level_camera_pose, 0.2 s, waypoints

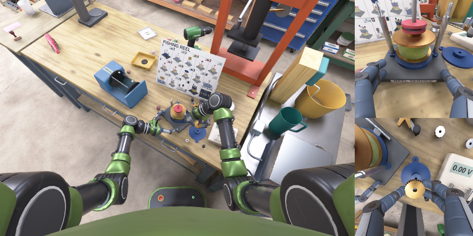R 108 809 383, 2 100 0, 100 -2 -6, 30, tips 0 -23 144, 12 24 146, -12 24 146. L -44 869 434, 68 44 58, 62 7 -78, 112, tips 0 65 145, 12 -64 147, -12 -64 146. Base. Camera 1802, 0 89 46, 100 0 0
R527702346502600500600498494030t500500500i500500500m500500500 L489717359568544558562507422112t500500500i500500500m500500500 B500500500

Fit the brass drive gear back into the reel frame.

R520687352501600500600499494016t500512496i500489497m500489497 L489720358567547557561508422111
